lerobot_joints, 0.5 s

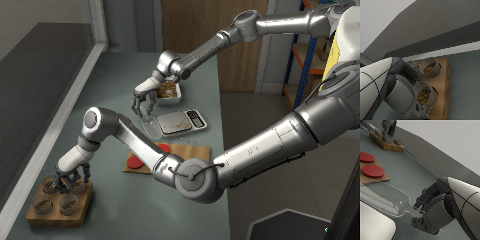R joints 64 37 -80 78 71 -26 18, 754 -47 33, 0 20 -98, 72 68 14, 15, tips 16 35 134, 26 66 135, 7 66 135, -11 47 60. L joints 45 33 -34 68 13 -88 83, 774 395 61, 0 0 -100, -55 -83 0, 46, tips 13 -18 134, 26 -80 135, 7 -80 135, -11 -47 60. Torso joints 726. Base. Camera 210 950 863, 29 -74 -61, -93 -36 0
{"right_j1.pos": 64.3, "right_j2.pos": 36.7, "right_j3.pos": -80.0, "right_j4.pos": 78.1, "right_j5.pos": 70.8, "right_j6.pos": -26.1, "right_j7.pos": 17.6, "right_grip.pos": 14, "right_thumb_x.pos": 16.0, "right_thumb_y.pos": 35.0, "right_thumb_z.pos": 134.0, "right_index_x.pos": 26.3, "right_index_y.pos": 66.0, "right_index_z.pos": 135.0, "right_middle_x.pos": 7.0, "right_middle_y.pos": 65.9, "right_middle_z.pos": 134.6, "right_ring_x.pos": -11.2, "right_ring_y.pos": 46.5, "right_ring_z.pos": 60.3, "left_j1.pos": 44.9, "left_j2.pos": 32.7, "left_j3.pos": -34.5, "left_j4.pos": 68.5, "left_j5.pos": 13.1, "left_j6.pos": -88.5, "left_j7.pos": 82.6, "left_grip.pos": 44, "left_thumb_x.pos": 13.3, "left_thumb_y.pos": -18.3, "left_thumb_z.pos": 133.8, "left_index_x.pos": 26.0, "left_index_y.pos": -80.4, "left_index_z.pos": 135.4, "left_middle_x.pos": 7.1, "left_middle_y.pos": -80.4, "left_middle_z.pos": 135.0, "left_ring_x.pos": -10.7, "left_ring_y.pos": -47.1, "left_ring_z.pos": 60.1, "t1.pos": 725.8, "forward.pos": 0.0, "left.pos": 0.0, "turn_left.pos": 0.0}

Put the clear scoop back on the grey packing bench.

{"right_j1.pos": 64.3, "right_j2.pos": 36.7, "right_j3.pos": -80.0, "right_j4.pos": 78.1, "right_j5.pos": 70.9, "right_j6.pos": -26.0, "right_j7.pos": 17.5, "right_grip.pos": 0, "right_thumb_x.pos": 9.0, "right_thumb_y.pos": 57.9, "right_thumb_z.pos": 125.4, "right_index_x.pos": 23.8, "right_index_y.pos": 54.8, "right_index_z.pos": 131.7, "right_middle_x.pos": 6.9, "right_middle_y.pos": 57.9, "right_middle_z.pos": 131.4, "right_ring_x.pos": -11.2, "right_ring_y.pos": 45.7, "right_ring_z.pos": 60.8, "left_j1.pos": 44.9, "left_j2.pos": 32.7, "left_j3.pos": -34.5, "left_j4.pos": 68.5, "left_j5.pos": 13.1, "left_j6.pos": -88.5, "left_j7.pos": 82.6, "left_grip.pos": 48, "left_thumb_x.pos": 13.0, "left_thumb_y.pos": -15.7, "left_thumb_z.pos": 133.9, "left_index_x.pos": 26.0, "left_index_y.pos": -82.5, "left_index_z.pos": 135.4, "left_middle_x.pos": 7.1, "left_middle_y.pos": -82.4, "left_middle_z.pos": 135.2, "left_ring_x.pos": -10.7, "left_ring_y.pos": -46.3, "left_ring_z.pos": 60.4, "t1.pos": 725.8, "forward.pos": 0.0, "left.pos": 0.0, "turn_left.pos": 0.0}
